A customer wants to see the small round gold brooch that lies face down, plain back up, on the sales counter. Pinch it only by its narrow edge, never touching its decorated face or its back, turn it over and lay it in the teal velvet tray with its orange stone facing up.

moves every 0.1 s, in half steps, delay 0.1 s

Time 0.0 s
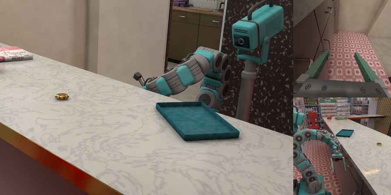C517 R484628636442550564572496569080e568570626

hold
R500488500500498500500
R500470498500496500500
R498446496500492500500
R498422496500488502500
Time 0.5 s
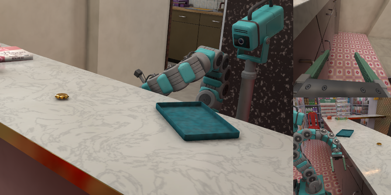C517 R484623636440550563571496571080e569569628

R498406496502484502500
R498396494502484502500e538482523
R496396486502480502500e538482513
R492396474504476504500e524484520
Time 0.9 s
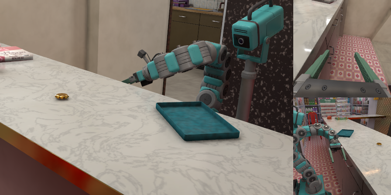C517 R484599634432550554560497580080e576564637

R487410462504470506500
R479424446502466506500
R475440436502464506500
R473454428502462506500
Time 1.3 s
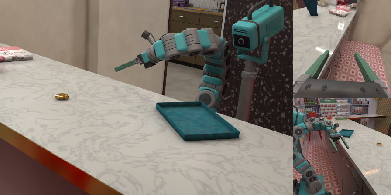C517 R480582623419547536539497592080e576561642

R473468426502462506500
R471478424500462506500
R471486422500462506500
R471492418500462504500
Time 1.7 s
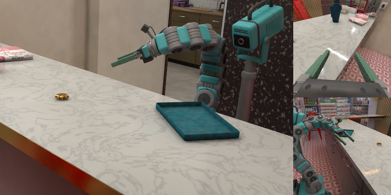C517 R475576607411544513513498599080e572560645

R471496416500462504500
R469498416498462506500
R467500416498462506500
R467504414498460504500
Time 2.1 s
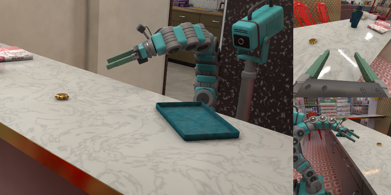C517 R469575589409541488487498599080e564560646

R467506412498460504500
R465508411496462504500
R463510409496462504500
R461512413498464504500
